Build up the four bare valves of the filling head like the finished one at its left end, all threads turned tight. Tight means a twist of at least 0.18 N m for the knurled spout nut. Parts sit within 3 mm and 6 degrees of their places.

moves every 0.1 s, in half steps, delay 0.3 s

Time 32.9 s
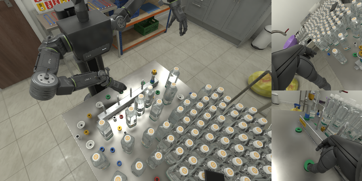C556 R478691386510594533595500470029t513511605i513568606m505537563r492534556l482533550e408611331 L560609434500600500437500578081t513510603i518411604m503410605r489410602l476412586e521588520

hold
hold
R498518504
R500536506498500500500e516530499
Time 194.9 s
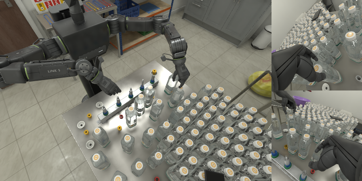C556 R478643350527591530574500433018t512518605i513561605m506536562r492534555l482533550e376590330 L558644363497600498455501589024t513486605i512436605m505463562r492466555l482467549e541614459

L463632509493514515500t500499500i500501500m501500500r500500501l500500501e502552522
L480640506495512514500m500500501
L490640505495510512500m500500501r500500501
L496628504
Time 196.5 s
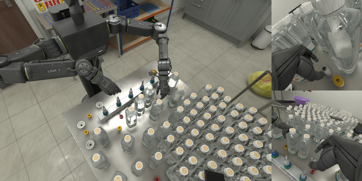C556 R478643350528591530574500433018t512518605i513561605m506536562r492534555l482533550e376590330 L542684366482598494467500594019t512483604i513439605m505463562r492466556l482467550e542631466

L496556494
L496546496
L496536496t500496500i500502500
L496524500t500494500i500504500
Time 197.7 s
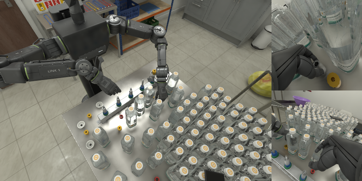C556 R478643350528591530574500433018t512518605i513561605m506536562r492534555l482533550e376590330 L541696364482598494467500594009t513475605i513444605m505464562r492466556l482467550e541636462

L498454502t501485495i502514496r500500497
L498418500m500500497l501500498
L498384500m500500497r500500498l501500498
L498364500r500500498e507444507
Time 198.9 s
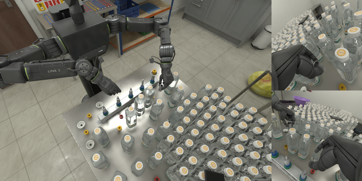C556 R478643350527591530574500433018t512518605i513561605m506536562r492534555l482533550e376590330 L540654366483598493464501593007t513474604i513446605m506463554r492467550l482467545e542620466

L399532585502496500500
L410550576502496502500i502513496m500500499r499499499l500499500
L429556558
L451548538
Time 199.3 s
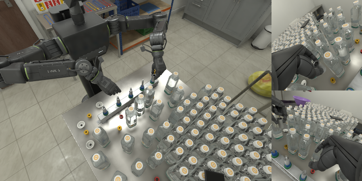C556 R478643350528591530574500433018t512518605i513561605m506536562r492534555l482533550e376591331 L527646376484598492461501592007t513474604i513446605m506462553r492466548l482466543e542615473

L472530520500500502500
L487514509
hold
hold
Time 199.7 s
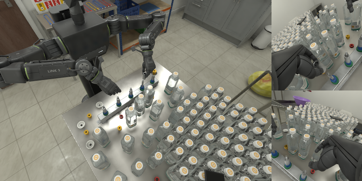C556 R478643350527591530574500433018t512518605i513561605m506536562r492534555l482533550e376591331 L516654385483598492459500591007t513474604i513446605m506462552r491465547l482465543e541618481

hold
L498510504
L498522504
L498532504
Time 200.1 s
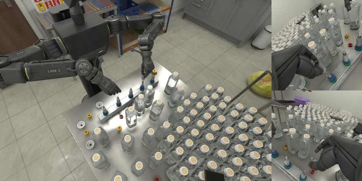C556 R478643350527591530574500433018t512518605i513561605m506536562r492534555l482533550e376591331 L515655386483598492459500591007t513474604i513446605m506462552r491465547l482465543e541619481

L498534504
L498536502
L498540502
L498548500
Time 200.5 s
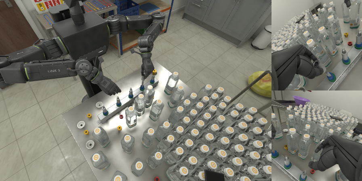C556 R478643350527591530574500433018t512518605i513561605m506536562r492534555l482533550e376591331 L515659386483598492459500591007t513474604i513446605m506462552r491465547l482465543e541620482

L498554502
L498560502
L498558502
L498550500
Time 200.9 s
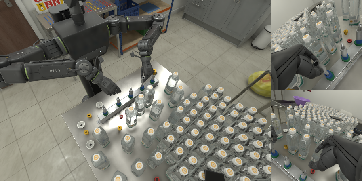C556 R478643350528591530574500433018t512518605i513561605m506536562r492534555l482533550e376591331 L515666386483598492459500591007t513474604i513446605m506462552r491465547l482465543e541623482

L498536500t500486496r500499499
hold
hold
hold
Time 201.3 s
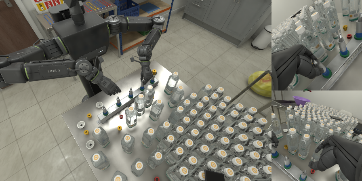C556 R478643350528591530574500433018t512518605i513561605m506536562r492534555l482533550e376591331 L515675386483598492459500591007t513474604i513446605m506462552r491465547l482465543e541626482

hold
L500502502t500489497i502510497
L500504502t500496499i501503499
Lt500501500i500499500
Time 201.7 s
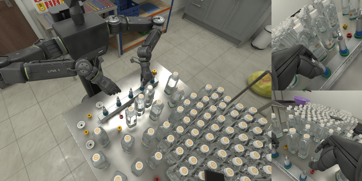C556 R478643350528591530574500433018t512518605i513561605m506536562r492534555l482533550e376591331 L515676386483598492459500591007t513474604i513446605m506462552r491464547l482465543e541627482

L498496500t500501500
L498468500t500502500i500498500
L502430500t500500499i499500500
Re502500500 L520394498500502498500t500503500i500497500e500456506
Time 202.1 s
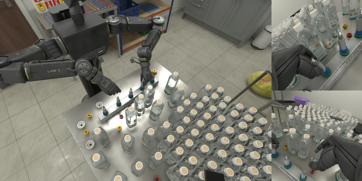C556 R478643350528591530574500433018t512518605i513561605m506536562r492534555l482533550e376591331 L515677386483598492459500591009t513475605i513445605m506462552r491464547l482465543e541628482

L544376496500506496500t500511500i500491501m500501504r500502502l500501503
L576380494501514492500t500516500i500485500m500502506r500502505
L602396492501520490500t500516500i500485500m500501507r500501504l501502503
L622420490501528488500i500491500m500500505r500500503l501502503
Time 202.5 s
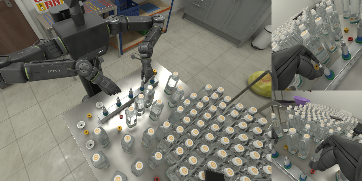C556 R478643350528591530574500433018t512518605i513561605m506536562r492534555l482533550e376591331 L517666386483598492459501591012t513477604i513443605m506463552r491464547l482465543e541625483

L633438487499532484500i500496500m500499504
L639454486499536482500r500500502l500501502
L641462486500538480500
L642472488500540478500r500500502l500500501
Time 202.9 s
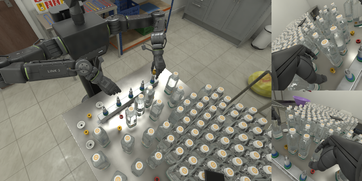C556 R478643350528591530574500433018t512518605i513561605m506536562r492534555l482533550e376591331 L534650385487599495470501595036t512494604i513427605m506464560r491466552l482467547e540619484

L639480486500542478500r500500502
L637502487500542478500l501499501e506498427
L631528483500542478500r500500502
L611568485500540478500r500500501
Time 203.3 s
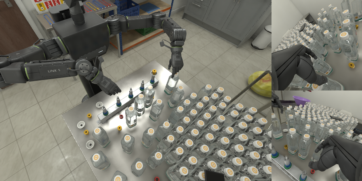C556 R478643350528591530574500433018t512518605i513561605m506536562r492534555l482533550e376591331 L557644382496600496492504600038t512495604i513426605m506463562r492466554l482468549e541618479

L585602485500538478500
L553632488500534480500m500500501
L529646490500530482500
L511654491501524484500e495560468
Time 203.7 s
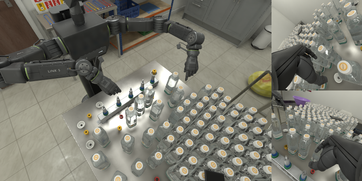C556 R478643350528591530574500433018t512518605i513561605m506536562r492534555l482533550e376591331 L578649380506600496516503599038t513495604i513426605m506463562r492466555l482467550e542618467

L501650492501518488500
L498630494
L498606494502506496500
L498566498
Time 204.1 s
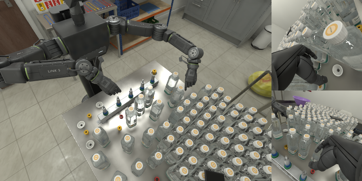C556 R478643350528591530574500433018t512518605i513561605m506536562r492534555l482533550e376591331 L584669378513599494531502595038t513495604i513426605m506463563r492466555l482467550e542628459

L496534498
L496510500
hold
hold
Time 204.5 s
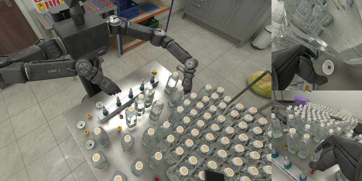C556 R478643350527591530574500433018t512518605i513561605m506536562r492534555l482533550e376591331 L585688376516598494536500593038t513495604i513426605m506463563r492466555l482467550e540635456

hold
hold
hold
L496496502
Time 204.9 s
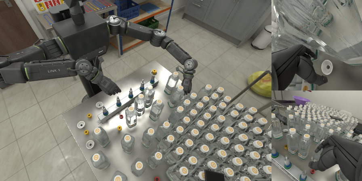C556 R478643350528591530574500433018t512518605i513561605m506536562r492534555l482533550e376591331 L585689376516598494536500593038t513495604i513426605m506463563r492466555l482467550e540636455

hold
hold
hold
L498518498
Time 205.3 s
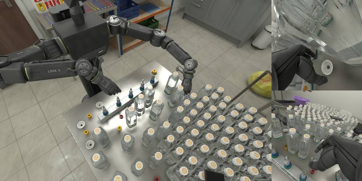C556 R478643350527591530574500433018t512518605i513561605m506536562r492534555l482533550e376591331 L585689376516598494536500593038t513495604i513426605m506463563r492466555l482467550e540636455

L498538496
L498552494
L498554494
L498546496
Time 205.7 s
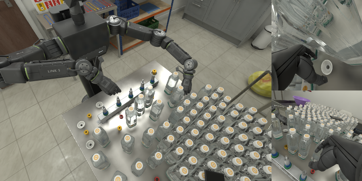C556 R478643350528591530574500433018t512518605i513561605m506536562r492534555l482533550e376591331 L585690376516598494536500593038t513495604i513426605m506463563r492466555l482467550e540636455

L496536496t500497500i500503500
L498522498t500495500i500505500
L496512498i500505500
Lt500496500i500505500
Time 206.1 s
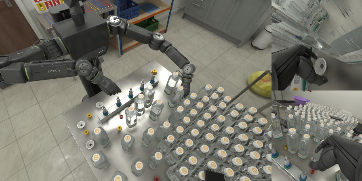C556 R478643350527591530574500433018t512518605i513561605m506536562r492534555l482533550e376591331 L585699375516599494536500593038t513495604i513426605m506463563r492466555l482467550e538641452

Lt500496500i500505500
L498498502t500496500i500505500
L498498502t500496500i500505500
Lt500496500i500505500
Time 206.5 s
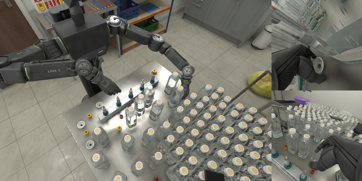C556 R478643350527591530574500433018t512518605i513561605m506536562r492534555l482533550e376591331 L585701375516598494536500593030t513490604i513433605m506463563r492466555l482467550e538642450

Lt500496500i500505500
Lt500496500i500505500
Lt500501500i500501500
Lt500496499i501505499m500500499
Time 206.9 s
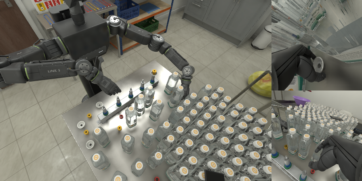C556 R478643350528591530574500433018t512518605i513561605m506536562r492534555l482533550e376591331 L585701375516598494536500593022t513486604i513439605m506463563r492466555l482467550e538642450

Lt500490498i501509498m500500497r500500498l500500498
L496482502t501486497i502512497
L496452502t501488498m500500497r500500497
L498414502t501489498i501512497m500500497l501500498
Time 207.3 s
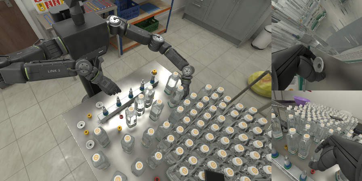C556 R478643350527591530574500433018t512518605i513561605m506536562r492534555l482533550e376591331 L585701375516598494536500593020t513485604i513441605m506463562r492466555l482467550e538642450

L496382500r500500498e516442521
L498360502m500500497r500500498l501500498
L496350500r500500498l500500498
L494348500
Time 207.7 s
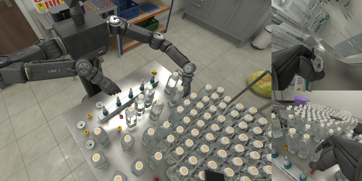C556 R478643350527591530574500433018t512518605i513561605m506536562r492534555l482533550e376591331 L585693375517598494536500593017t513482604i513442605m506463558r492466552l483467547e539640452

L492346503m500500498r500500498l500500498
Re502500500 L478350504e503434508
L458356507
L429378512m500499498r500499498l500499499
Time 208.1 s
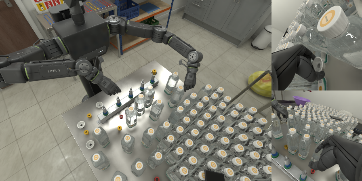C556 R478643350527591530574500433018t512518605i513561605m506536562r492534555l482533550e376591331 L585673375517598494536500593017t513482604i513442605m506463556r492466550l482467545e541629456

L397410519
L371452523
L357490524
L352516524e498506570
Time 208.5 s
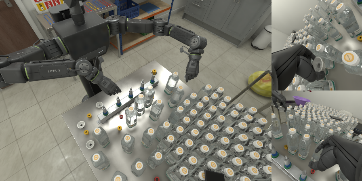C556 R478643350527591530574500433018t512518605i513561605m506536562r492534555l482533550e376591331 L578648376517598494535500594017t513482604i513442605m506463553r492466548l482467544e542619459

L350532525e497506558
L350538525e496508548
L350542525e495506539
L352544524
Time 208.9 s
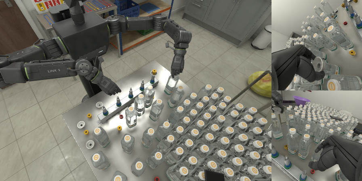C556 R478643350527591530574500433018t512518605i513561605m506536562r492534555l482533550e376591331 L556645379518598494535499594017t513482604i513442605m506462553r492466548l482466543e542618472

L356544524
L371546521
L397548517
L431542512
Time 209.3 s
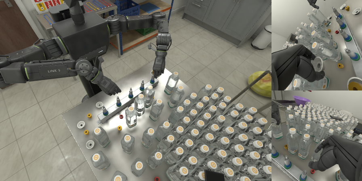C556 R478643350527591530574500433018t512518605i513561605m506536562r492534555l482533550e376591331 L532652383518598494535499594017t513482604i513442605m506462553r492466548l482466543e541619480

L462526507
L482512503
hold
hold
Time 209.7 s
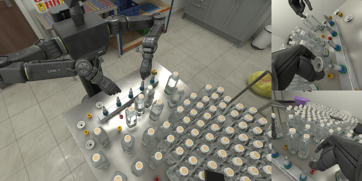C556 R478643350528591530574500433018t512518605i513561605m506536562r492534555l482533550e376591331 L517659386517598494535500594017t513482604i513442605m506462553r492466548l482466543e541620480

hold
hold
hold
hold
